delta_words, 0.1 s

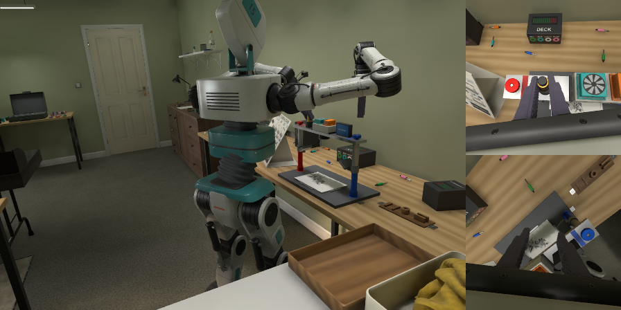R 534 239 1263, -1 100 0, -45 0 -89, 54. L 357 272 1442, 48 81 32, 55 1 -84, 18. Base. Camera 576, -2 29 96, 100 7 0

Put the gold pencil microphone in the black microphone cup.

R right 0 L right 0 open 21
